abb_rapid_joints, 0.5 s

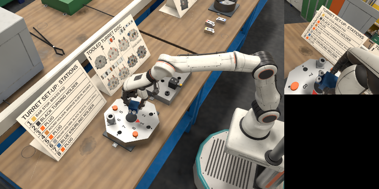R joints -26 16 76 -23 60 8, 675 310 179, -2 12 -99, 99 13 -1, 23, tips 21 36 177, 21 96 178, 9 64 89, -14 61 79, -31 59 72. Torso joints 343. Base. Camera 329 1000 1223, 25 -57 -78, -92 -40 -1
MoveAbsJ [-26.1,15.7,76.4,-23.5,60.0,7.8], vmax, fine, tool0;
g_MoveTo 23.1;
Set_thumb [21.0,35.9,176.5];
Set_index [20.7,96.2,178.0];
Set_middle [9.2,64.3,89.0];
Set_ring [-14.1,60.8,79.3];
Set_little [-30.9,59.1,72.2];
Set_torso [343.3];
Set_base [0.0,0.0,0.0];

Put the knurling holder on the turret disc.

MoveAbsJ [-36.8,31.5,55.3,-44.8,74.4,31.8], vmax, fine, tool0;
g_MoveTo 7.7;
Set_thumb [24.4,70.1,165.4];
Set_index [26.6,61.3,165.2];
Set_middle [9.2,64.3,88.9];
Set_ring [-14.5,60.5,79.6];
Set_little [-30.1,58.7,72.8];
Set_base [-0.2,-0.2,0.0];
